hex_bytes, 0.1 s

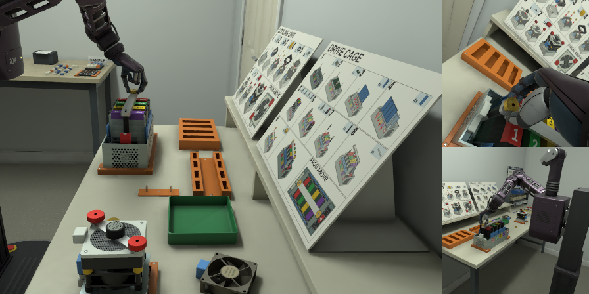R -258 284 1164, 0 100 0, 100 0 0, 18, tips 10 23 104, 20 53 105, 5 54 105, -9 34 50, -18 33 46. Base. Camera 458, 2 37 93, 100 -6 0

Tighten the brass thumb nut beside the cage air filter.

7FD8088028048048CEF5780B8277F28007F07FF7FE7F57F4800800800800800800800800800
